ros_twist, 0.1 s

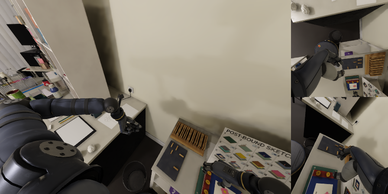R 391 -197 186, 0 0 -100, 39 92 0, 50, tips 15 14 124, 24 79 125, 7 79 126, -10 40 66, -22 39 60. L 388 235 305, 33 -81 -49, 19 -45 87, 17, tips 15 -31 125, 24 -62 126, 6 -63 125, -10 -40 66, -21 -39 60. Base. Camera 124 41 809, 67 37 -64, 48 -88 0

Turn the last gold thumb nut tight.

right_twist: {linear: {x: -0.021, y: 0.010, z: 0.021}, angular: {x: -0.01, y: -0.01, z: -0.11}}
right_gripper: {position: 0.050}
right_thumb: {thumb_x: 0.000, thumb_y: 0.000, thumb_z: 0.000}
right_index: {index_x: 0.000, index_y: 0.000, index_z: 0.000}
right_middle: {middle_x: 0.000, middle_y: 0.000, middle_z: 0.000}
right_ring: {ring_x: 0.000, ring_y: 0.000, ring_z: 0.000}
right_little: {little_x: 0.000, little_y: 0.000, little_z: 0.000}
left_twist: {linear: {x: 0.000, y: 0.000, z: 0.000}, angular: {x: 0.00, y: 0.00, z: 0.00}}
left_gripper: {position: 0.016}
left_thumb: {thumb_x: 0.000, thumb_y: 0.000, thumb_z: 0.000}
left_index: {index_x: 0.000, index_y: 0.000, index_z: 0.000}
left_middle: {middle_x: 0.000, middle_y: 0.000, middle_z: 0.000}
left_ring: {ring_x: 0.000, ring_y: 0.000, ring_z: 0.000}
left_little: {little_x: 0.000, little_y: 0.000, little_z: 0.000}
cmd_vel: {linear: {x: 0.000, y: 0.000}, angular: {z: 0.00}}
